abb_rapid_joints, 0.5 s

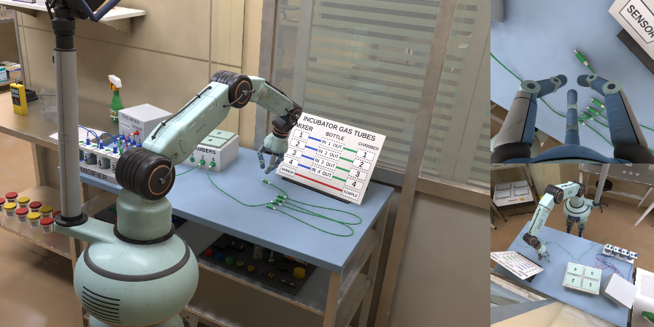R joints 15 54 61 18 64 72, 627 -109 83, 1 26 -97, -10 -96 -26, 20, tips 0 -18 147, 15 9 146, -16 9 147. Torso joints 314. Base. Camera -1013 -704 897, 84 35 -42, 41 -91 5
MoveAbsJ [15.4,53.9,61.5,17.6,64.3,72.1], vmax, fine, tool0;
g_MoveTo 19.6;
Set_thumb [0.0,-18.0,146.7];
Set_index [15.0,8.8,146.3];
Set_middle [-15.6,8.8,146.7];
Set_torso [313.5];
Set_base [0.0,0.0,0.0];

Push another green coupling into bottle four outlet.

MoveAbsJ [15.4,57.0,59.3,18.7,60.7,80.7], vmax, fine, tool0;
g_MoveTo 20.1;
Set_thumb [0.0,-18.3,146.8];
Set_index [15.2,9.1,146.3];
Set_middle [-15.3,8.4,146.7];
